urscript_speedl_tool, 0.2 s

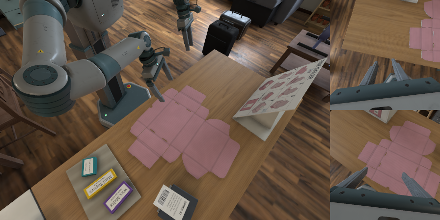R 17 582 488, 40 91 -7, -30 6 -95, 128. L 162 588 834, 29 94 -19, -43 -5 -90, 50. Base. Camera 740, 2 85 53, 100 -2 0

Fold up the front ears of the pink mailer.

speedl(in_tool([-0.037, 0.017, 0.002, -0.12, -0.13, 0.26]), a=5) # right
rq_move(0) # right
speedl(in_tool([0.000, 0.000, 0.000, 0.00, 0.00, 0.00]), a=5) # left
rq_move(155) # left
set_base([0.000, 0.000, 0.00])
